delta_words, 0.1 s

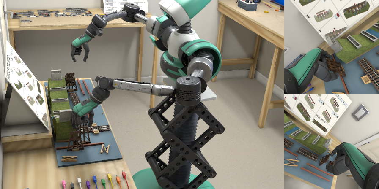R -279 778 1884, 0 100 0, -96 0 -28, 20, tips 15 22 124, 15 72 125, 7 43 74, -10 40 66, -21 39 60. L -203 877 1397, 0 100 0, 96 0 29, 32, tips 16 -14 125, 15 -78 126, 6 -43 74, -10 -41 65, -21 -39 59. Base. Camera 981, 3 46 89, 100 -6 0

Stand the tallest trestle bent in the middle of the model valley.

R right 0 close 1t500500500m500500500r500500499l499500499 L right 0 close 2t500496499i500504500m500500500r500500500l500500500 B500500500
